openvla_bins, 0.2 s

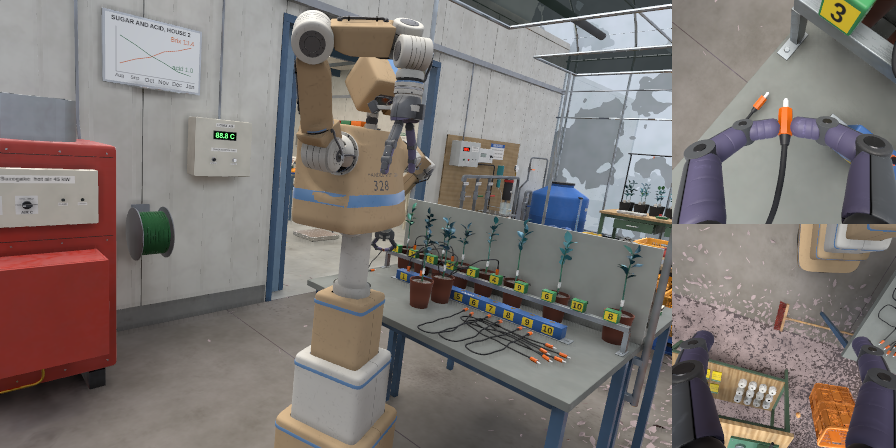R 137 -123 951, -9 98 18, 52 -11 85, 126, tips 0 -74 146, 0 74 147. L 230 131 2144, 1 73 68, 99 10 -12, 7, tips 0 13 130, 0 -11 130. Base. Camera 625, 9 -98 -18

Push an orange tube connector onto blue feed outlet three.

129 128 127 128 128 128 255 128 128 128 128 128 128 140 112 101 87 89 124 0 128 125 125 128 132 123 128 128 128
